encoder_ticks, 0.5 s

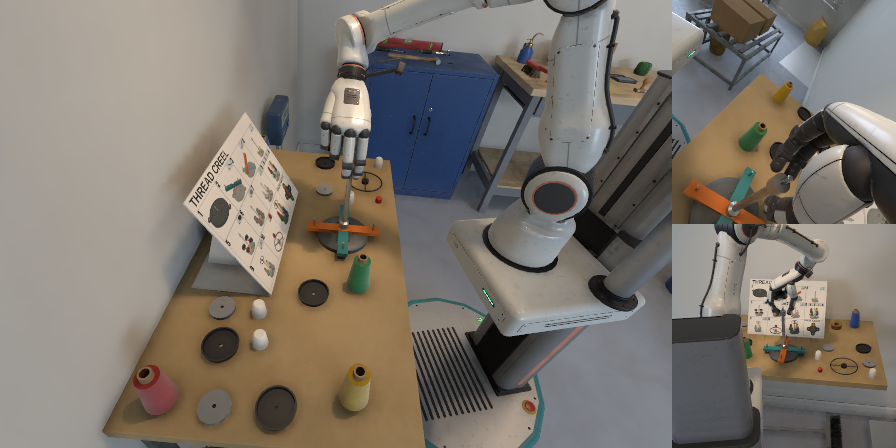R joints 44 14 103 0 102 -162, 438 -218 235, 1 0 -100, 23 97 0, 30, tips 22 41 177, 34 92 178, 8 92 179, -14 57 94, -31 56 85. Torso joints 508. Base. Camera 634 458 666, -18 -72 -66, -98 18 8
2548,2210,3223,2050,3204,205,30,22,41,177,34,92,178,8,92,179,-14,57,94,-31,56,85,508,0,0,2048

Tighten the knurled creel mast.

2552,2204,3233,2068,3186,238,19,22,47,176,34,88,178,8,86,178,-14,57,94,-30,56,84,508,0,0,2048
